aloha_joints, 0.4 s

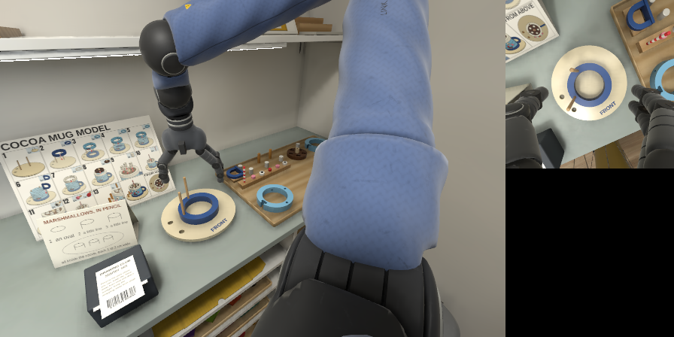R joints -8 132 15 134 -65 20 -68, 530 -462 162, 11 -15 -98, -79 -61 0, 140, tips 0 -82 177, 15 80 178, -15 81 178. Torso joints 589. Base. Head -60 32. Camera 99 -85 527, 43 -73 -53, -86 -51 0
[-0.147, 2.302, 0.263, 2.347, -1.138, 0.354, -1.193, 0.92, 0.000, -0.082, 0.177, 0.015, 0.080, 0.178, -0.015, 0.081, 0.178, 0.589, 0.000, 0.000, 0.000, -1.040, 0.553]

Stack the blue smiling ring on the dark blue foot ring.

[-0.076, 2.255, 0.204, 2.350, -1.182, 0.356, -1.019, 0.96, 0.000, -0.085, 0.177, 0.015, 0.084, 0.178, -0.015, 0.084, 0.178, 0.589, 0.000, 0.000, 0.000, -1.040, 0.553]
